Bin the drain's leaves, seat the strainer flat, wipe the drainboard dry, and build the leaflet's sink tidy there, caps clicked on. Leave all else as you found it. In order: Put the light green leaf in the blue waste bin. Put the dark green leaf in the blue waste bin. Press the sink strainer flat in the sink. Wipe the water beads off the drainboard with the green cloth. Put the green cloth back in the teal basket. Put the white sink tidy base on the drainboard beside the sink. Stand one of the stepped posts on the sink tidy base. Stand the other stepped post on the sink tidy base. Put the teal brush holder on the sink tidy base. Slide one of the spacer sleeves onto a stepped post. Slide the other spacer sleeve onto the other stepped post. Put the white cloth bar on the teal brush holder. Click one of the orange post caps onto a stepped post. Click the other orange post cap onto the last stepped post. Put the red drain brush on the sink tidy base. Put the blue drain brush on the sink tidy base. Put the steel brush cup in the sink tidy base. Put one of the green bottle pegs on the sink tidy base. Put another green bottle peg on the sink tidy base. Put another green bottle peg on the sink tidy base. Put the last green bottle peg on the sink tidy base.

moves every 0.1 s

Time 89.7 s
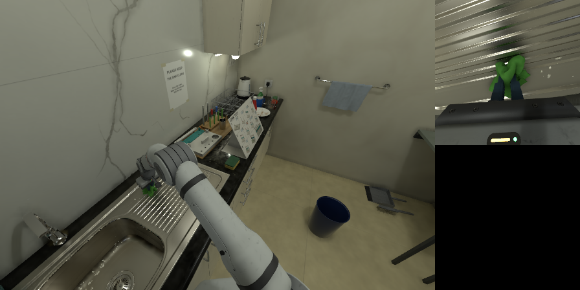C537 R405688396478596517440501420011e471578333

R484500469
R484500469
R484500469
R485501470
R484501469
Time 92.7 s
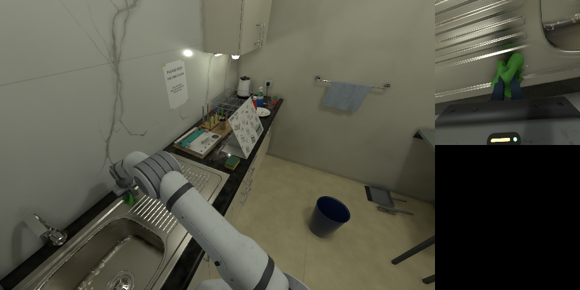C537 R387684383478596516440500420011e462578323

R501520503
R500512500
R499505498
R495502490
R491501481
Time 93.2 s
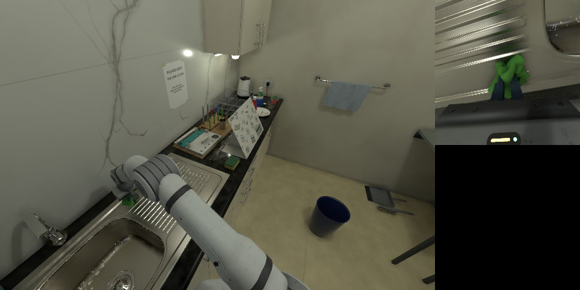C537 R385688380478596517440500420011e461582323

R488501476
R487502475
R487502475
R488501475
R488501474
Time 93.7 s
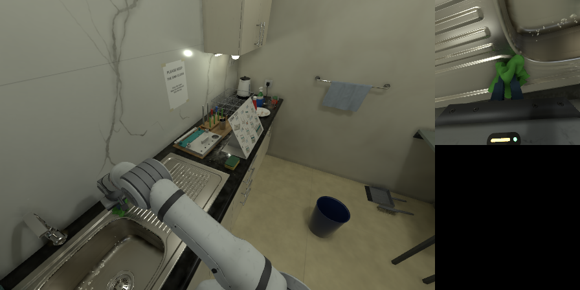C537 R379688368478596517440500420011e457580317

R489499475
R494489478
R501477481
R506466485
R509463486
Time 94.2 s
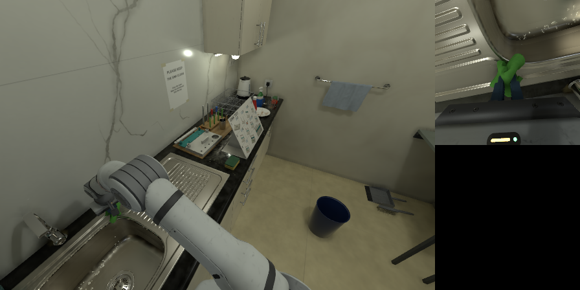C537 R378677358478596517440500420011e458571310

R508467488
R506474491
R503486495
hold
R500500500
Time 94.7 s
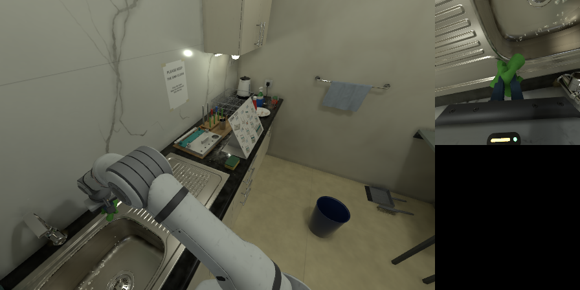C537 R381668354478596516440500420011e462562306

hold
hold
hold
R501497484500500501500
R503494467501499501500
R504491454501498501500
